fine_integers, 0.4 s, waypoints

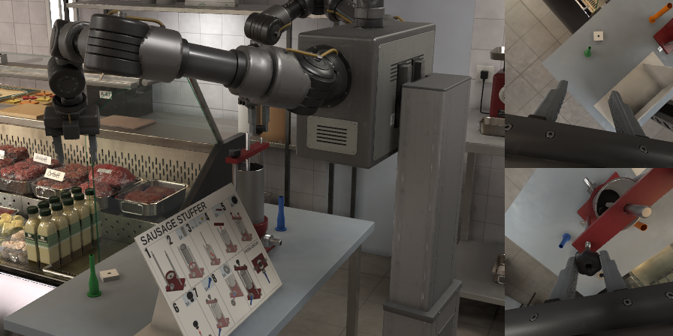R 469 -207 356, 0 0 -100, 41 91 0, 32. L 549 415 412, 24 -28 -93, -76 -65 0, 60. Base. Camera -587 1459 842, 52 -80 -29, -84 -54 0
46885,-20696,35633,-6618,-30684,38,3182,54925,41549,41191,26710,-12223,5132,5962,0,0,0

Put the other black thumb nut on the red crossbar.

46019,-20214,35198,-6690,-30723,21,0,54922,41520,41151,26647,-12336,5123,5962,-1,0,-6
